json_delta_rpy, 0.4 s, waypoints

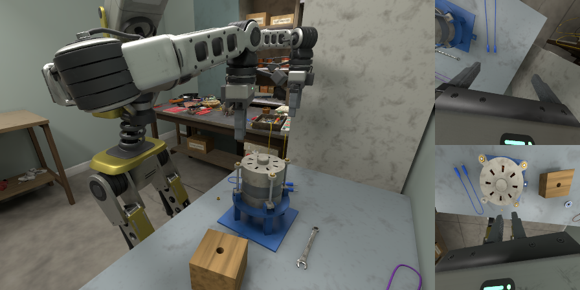R 426 -75 250, 0 0 -100, 15 -99 0, 19. L 518 194 259, 0 0 -100, 0 100 0, 110. Base. Camera 592 -540 426, -41 83 -39, 90 43 -2

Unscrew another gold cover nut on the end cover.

{"right": {"position": {"x": 67.5, "y": -30.8, "z": -8.8}, "rotation": {"roll": 0.0, "pitch": 0.3, "yaw": -45.5}}, "left": {"position": {"x": 0.1, "y": -0.1, "z": 0.1}}, "base": {"forward": -0.2, "left": 0.0, "turn_left": 0.0}}
